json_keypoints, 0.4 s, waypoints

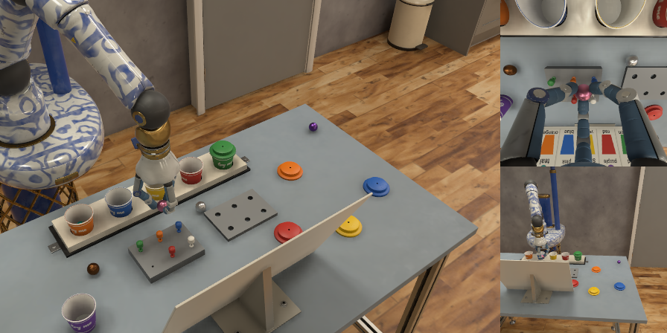R 496 164 114, 1 1 -100, 48 87 1, 21, tips 0 -18 146, 16 9 146, -17 9 146. Base. Camera 1251 -184 949, -59 46 -66, 59 81 4
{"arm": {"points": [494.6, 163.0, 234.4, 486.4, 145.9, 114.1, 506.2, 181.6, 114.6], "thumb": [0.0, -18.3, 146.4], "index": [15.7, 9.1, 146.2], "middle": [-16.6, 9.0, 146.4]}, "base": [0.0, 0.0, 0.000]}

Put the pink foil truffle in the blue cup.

{"arm": {"points": [403.9, 119.2, 229.3, 397.8, 107.9, 109.2, 410.5, 130.9, 109.3], "thumb": [0.0, -10.1, 143.1], "index": [4.9, 2.9, 141.2], "middle": [-5.5, 2.9, 141.2]}}
